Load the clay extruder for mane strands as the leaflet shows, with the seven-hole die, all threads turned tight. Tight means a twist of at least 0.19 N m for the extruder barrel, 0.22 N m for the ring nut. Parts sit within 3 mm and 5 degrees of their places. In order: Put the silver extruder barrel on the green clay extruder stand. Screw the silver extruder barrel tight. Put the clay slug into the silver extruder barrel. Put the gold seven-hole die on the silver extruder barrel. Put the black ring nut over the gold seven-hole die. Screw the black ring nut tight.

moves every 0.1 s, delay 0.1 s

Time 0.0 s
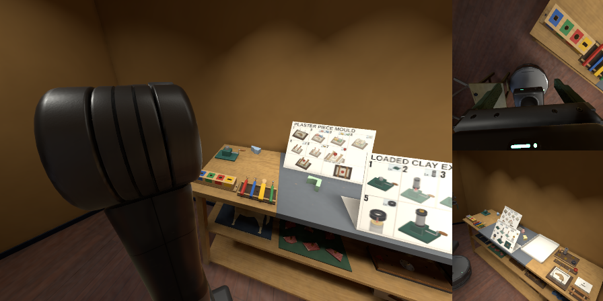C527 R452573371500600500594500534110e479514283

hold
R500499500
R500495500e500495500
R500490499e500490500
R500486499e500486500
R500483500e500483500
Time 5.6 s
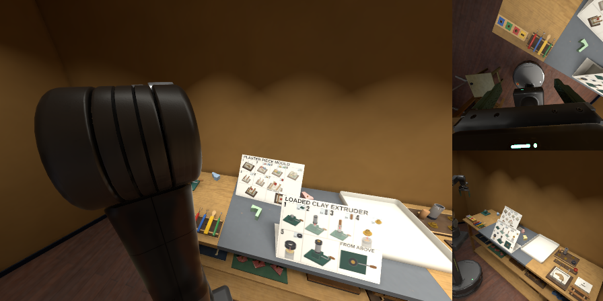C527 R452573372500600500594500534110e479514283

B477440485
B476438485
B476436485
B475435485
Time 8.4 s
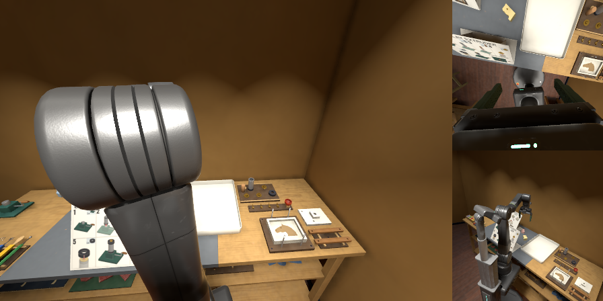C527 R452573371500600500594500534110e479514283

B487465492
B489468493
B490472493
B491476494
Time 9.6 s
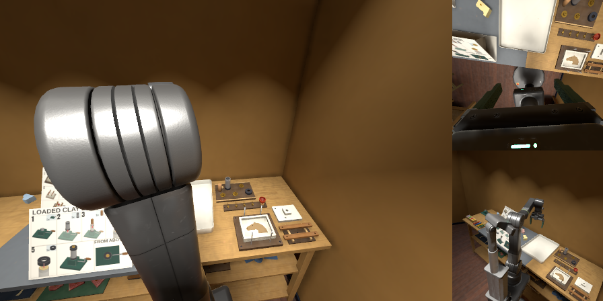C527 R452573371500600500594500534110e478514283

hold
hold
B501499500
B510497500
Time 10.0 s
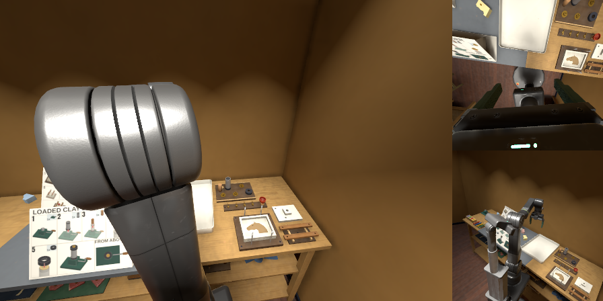C527 R452573372500600500594500534110e479514283

B522493500
B527490500
B522492500
hold
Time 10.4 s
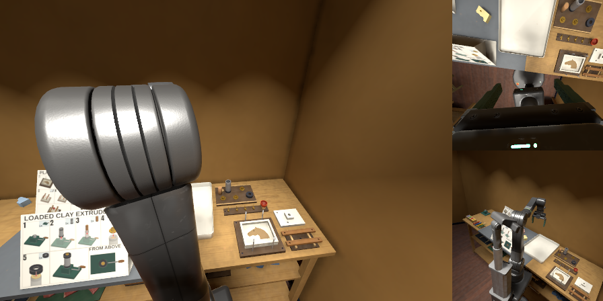C527 R452573371500600500594500534110e479514281

hold
hold
hold
hold
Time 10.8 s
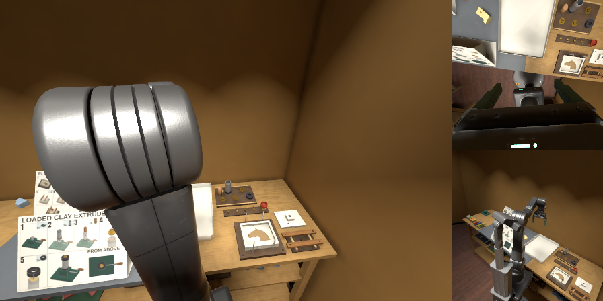C527 R452573371500600500594500534110e479514283

hold
hold
R505508508500498500460
R511517519500495500460
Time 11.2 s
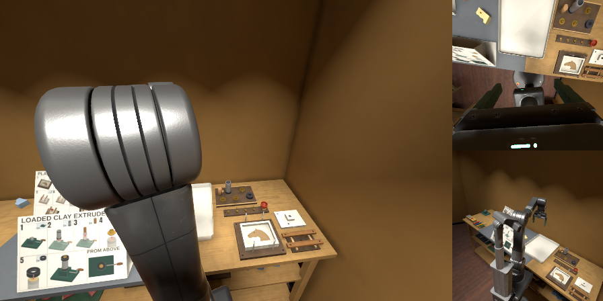C527 R453573372500600500594500534110e479514283

R516525529500493500460
R519530534500492500470
R520532536500491500500
R520532537501490500500
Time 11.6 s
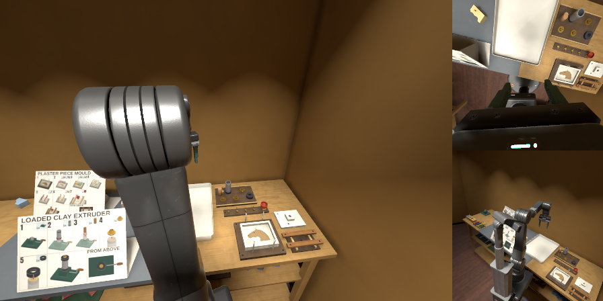C527 R460585385500600499590501545069e475515293

R521532537501491500500
R521532536501491500500
R520532536501491499500
R520532536501491499500
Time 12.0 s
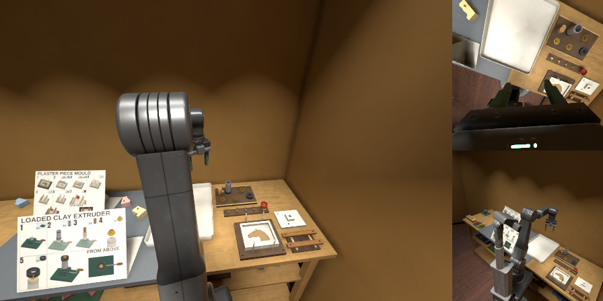C527 R469600401499600500582501557068e473518310

R520532536501490500500
R521532536501490500500
R521532536501491500500
R520531536501491500500
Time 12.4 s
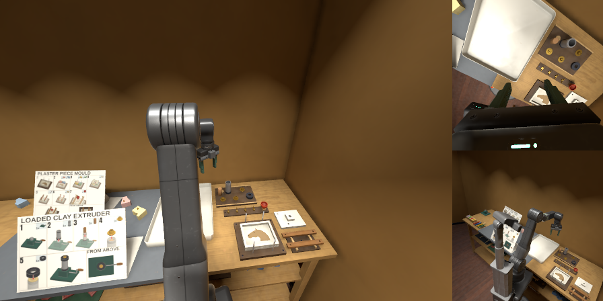C527 R478614418500600500573501568068e473525328

R520531536500491500500
R520532536500491499500
R520532536501491499500
R520531536501491500500
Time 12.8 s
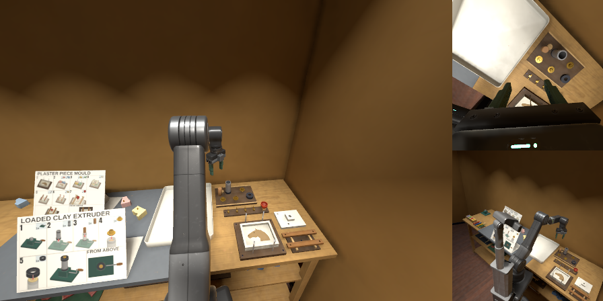C527 R487629434500600499563501578068e475536346

R519531536501491500500
R519532536501491500500
R519532535501491500500
R519533533501491500500
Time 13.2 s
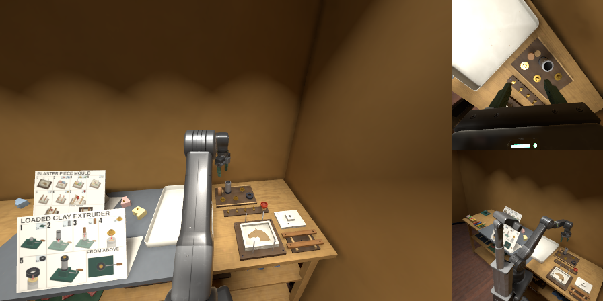C527 R496643450500600499551501586068e479552363

R516537529501490500500
R513539524501490500500
R508534515501493500500
R503525506501495499500
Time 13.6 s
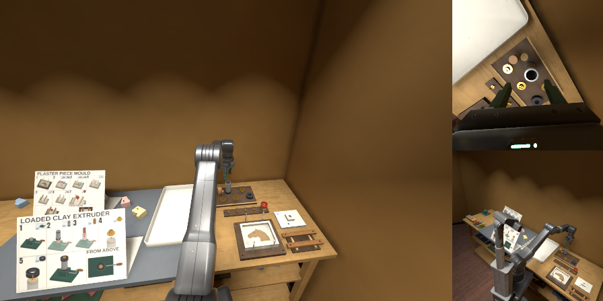C527 R503660462499600499538501592068e483571375

R500512501501497499500
hold
hold
hold
hold
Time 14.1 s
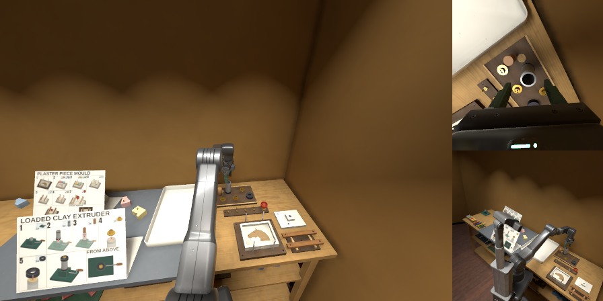C527 R503665463500600500535500594068e484576378

R499498498
hold
R499498498
hold
hold
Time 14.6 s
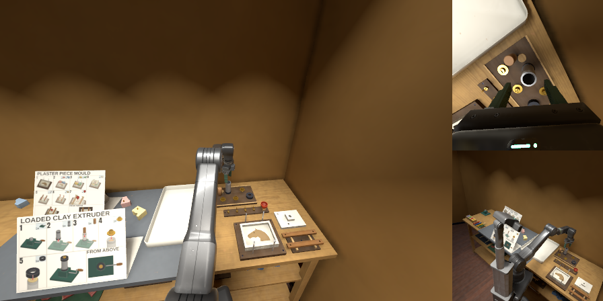C527 R503665463500600500535500594068e484576378

R499508499
R499517499
R500523500
R500522500
R500521499
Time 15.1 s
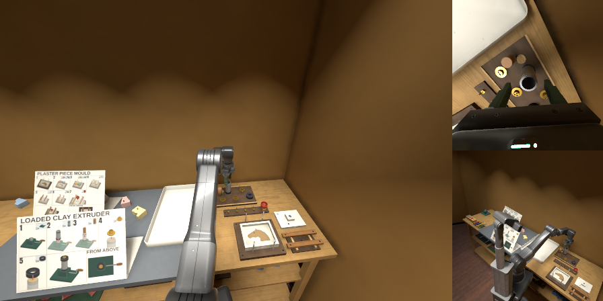C527 R503672464500600500535500594068e484579379

R500516499
R500509499
hold
hold
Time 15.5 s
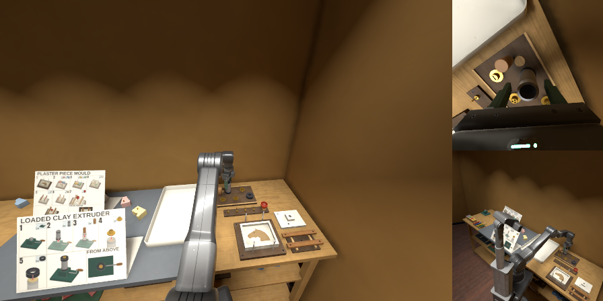C527 R504679464500600500535500594068e484583381

R499498499500500500461
hold
hold
hold
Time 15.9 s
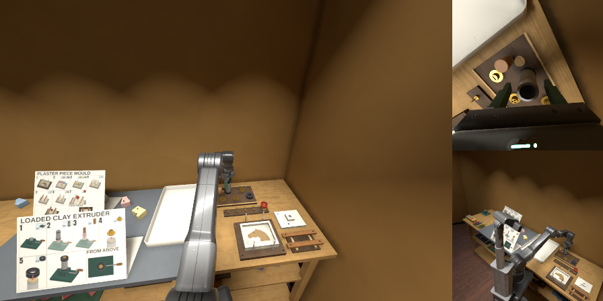C527 R503679464500600500535500594064e484583381

hold
hold
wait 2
R500487499500496500500
R500473499500490500500
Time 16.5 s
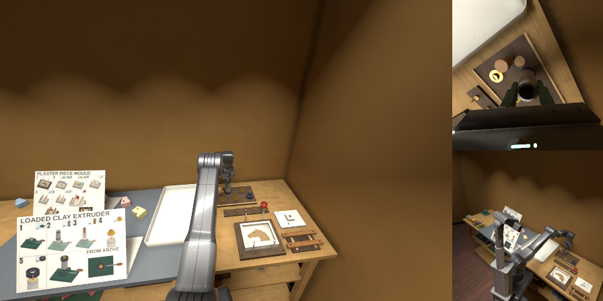C527 R503679464500600499534501594039e484583381

R499458499501486500500
R498451497500483500500
R493450493500480500500
R485456487500478500500
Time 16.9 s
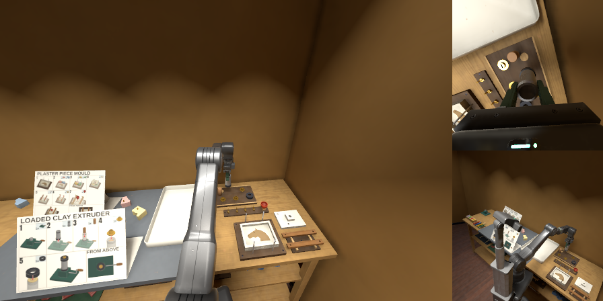C527 R503661463500600500512500599039e484575377

R474469478500478500500
R465483470500479500500
R460491466500481500500
R460494466500482500500
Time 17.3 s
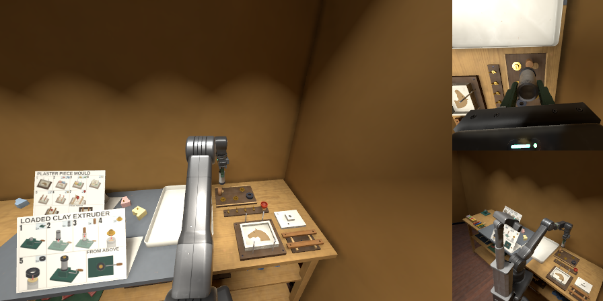C527 R491649453500600500479500598039e478560368

R460495466499481500500
R460494466499481500500
R460494466500482500500
R460494466500482500500
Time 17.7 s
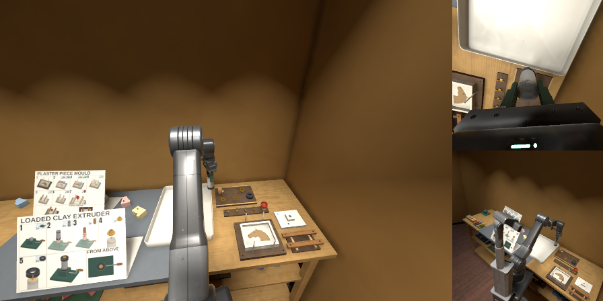C527 R473648439500600500452500588039e470547358

R460495466500481500500
R460495466500481501500
R461495467500482501500
R464495469500483500500
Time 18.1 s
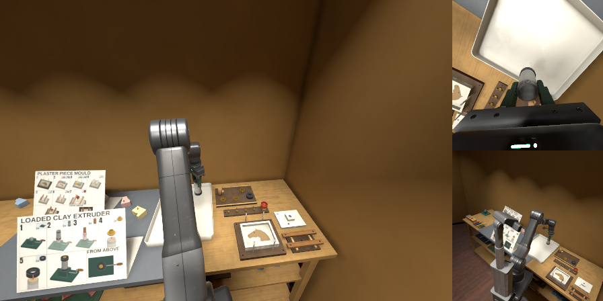C527 R455646424500600500429500570039e462539347

R472495475499486500500
R481496483499491500500
R490498492500496500500
hold
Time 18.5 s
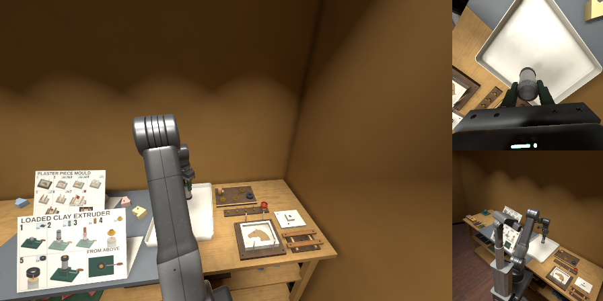C527 R444644415500600500417500556039e457534339

R501499499
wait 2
R500499499
hold
R501500499
hold
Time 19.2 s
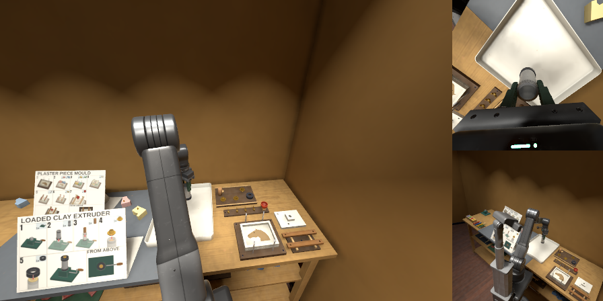C527 R444645415500600500417500556039e457534339

hold
hold
B500501500
B501504500
B502509500
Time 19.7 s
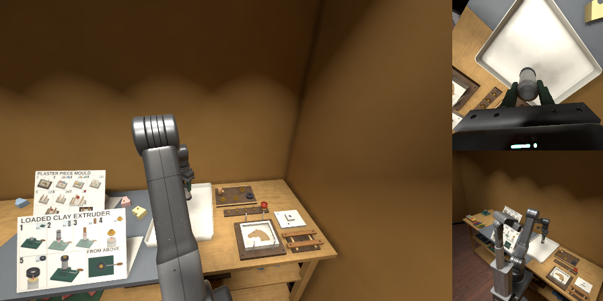C527 R444645415500600500417500556039e457534339

R499499499500499500500 B503513500
B504518500
B505522500
B506526500
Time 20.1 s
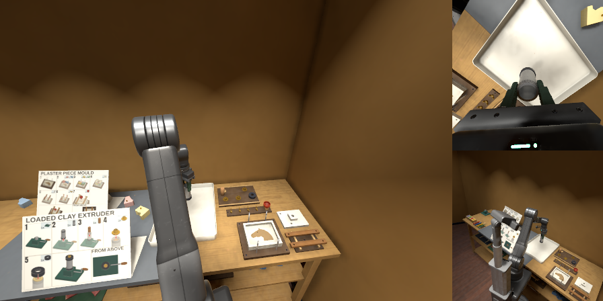C527 R444645415500600500416500555039e456534339

B507530500
B508535500
B509538501
B510542501
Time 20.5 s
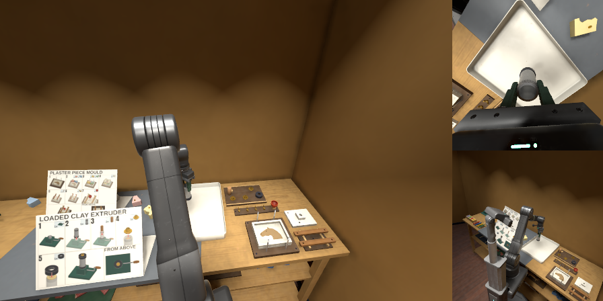C527 R444645415500600500417500555039e456534339

B511546500
B512549500
B513552500
B513555500
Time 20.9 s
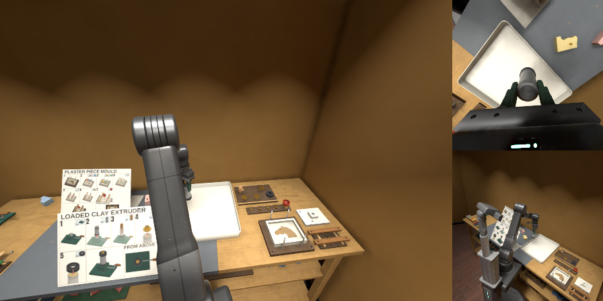C527 R444645415500600500417500555039e456534339

B513558500
B514561501
B515563501
B515565500
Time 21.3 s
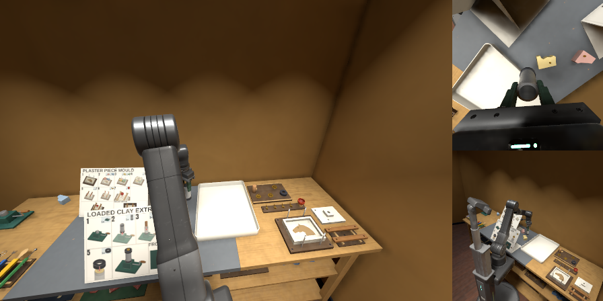C527 R444645415500600500417500555039e456534339

B516566500
B516568501
B516569501
B517570500
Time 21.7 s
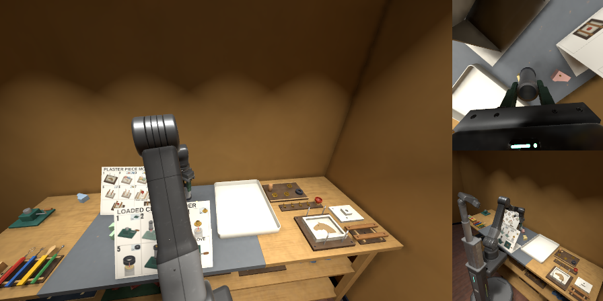C527 R444645415500600500417500555039e456534339

B517571500
B517572500
B517572501
B517572501
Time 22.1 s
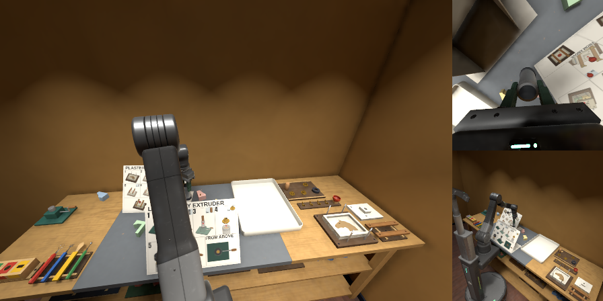C527 R444645415500600500417500555039e457534339

B516571500
B516570500
B516569501
B516568501
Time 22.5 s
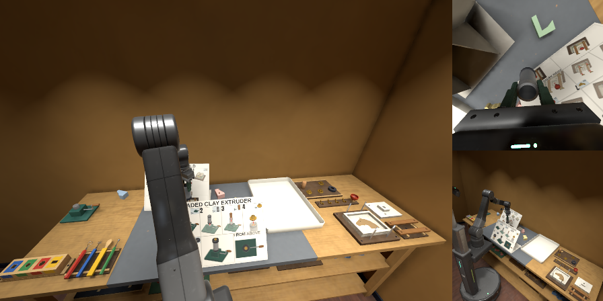C527 R444645415500600500417500555039e457534339

B516567500
B516565500
B515563500
B514560501
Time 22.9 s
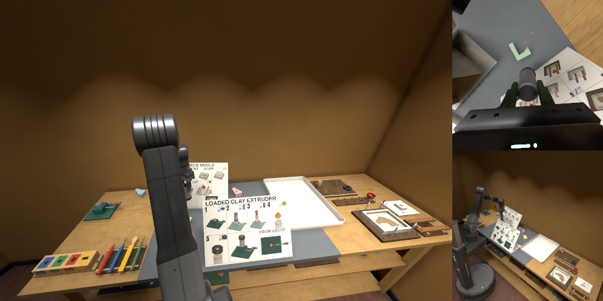C527 R444645415500600500417500555039e457534339

B513558501
B513555500
B513552500
B512549500
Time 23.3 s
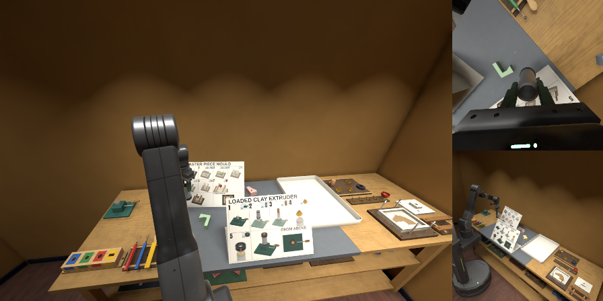C527 R444645415500600500417500555039e457534339

B511545500
B510541500
B509538500
B508535500
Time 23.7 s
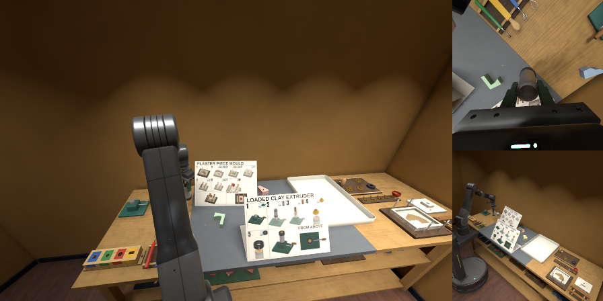C527 R444645415500600500417500555039e457534339

B507530501
B506526501
B505522500
B504517500
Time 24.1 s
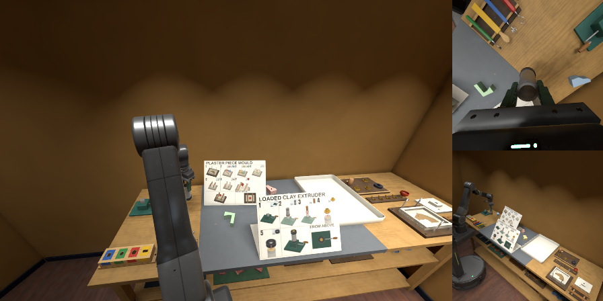C527 R444645415500600500417500555039e457534339

B503513500
B502508500
B501504500
hold
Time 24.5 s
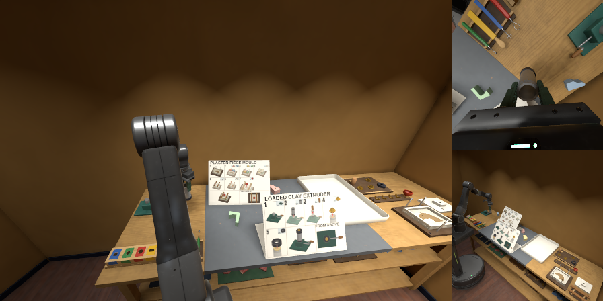C527 R444645415500600500417500555039e457534339

hold
hold
hold
R490500501500495500500
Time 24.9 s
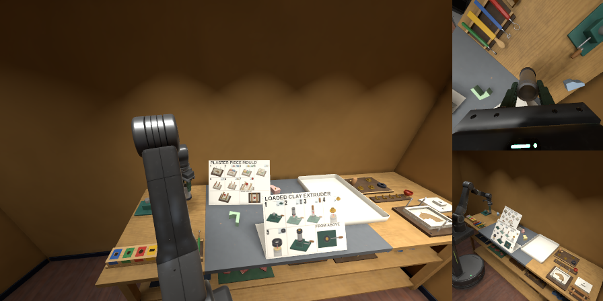C527 R444645415500600500417500555039e457534339

R479502504500490500500
R468505507500484500500
R460505509500480500500
R456506509500478500500
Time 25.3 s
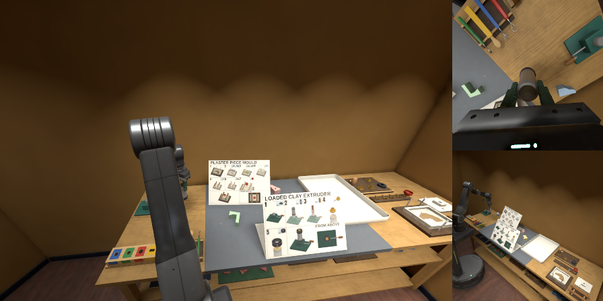C527 R435646417500600500409501542039e452537341

R455506509501478501500
R456506509501478501500
R456505510500477500500
R455506510500477500500
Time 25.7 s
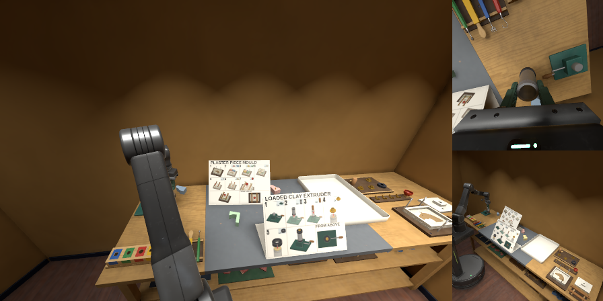C527 R416649421501600500400501509039e442545345

R455506510500478501500
R458506509500479501500
R462507508500480501500
R474509505501483501500
